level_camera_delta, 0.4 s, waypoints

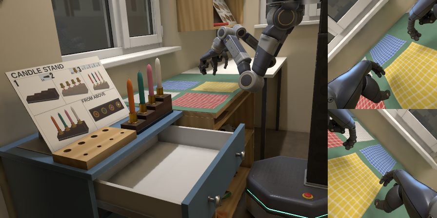R 330 258 1681, 0 100 0, -96 0 29, 45, tips 15 17 124, 24 77 125, 6 77 125, -10 40 66, -22 39 59. L 235 258 1503, 0 100 0, 76 0 -65, 45, tips 15 -17 125, 24 -77 126, 7 -77 125, -10 -40 66, -22 -39 60. Base. Camera 1121, -2 29 96, 100 8 0

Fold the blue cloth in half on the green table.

R457509524500501500501t500500500i500500500m500500500r500500499l500500500 L457509524501499500501t500500500i500500500m500500500r500500500l500500500 B500500500
